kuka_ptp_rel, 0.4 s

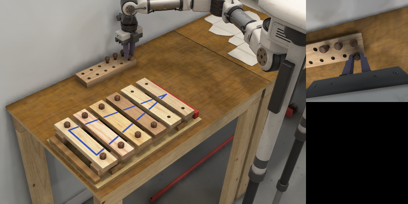R joints 26 94 -94 81 -86 87 -125, 815 147 59, 0 0 -100, 0 -100 0, 20. Torso joints 615. Base. Camera -293 1127 994, 54 -56 -63, -69 -72 4

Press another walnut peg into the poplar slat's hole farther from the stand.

PTP_REL {A1 0.07, A2 1.47, A3 1.18, A4 0.03, A5 1.27, A6 1.41, A7 0.00}
GRIP(0.5)
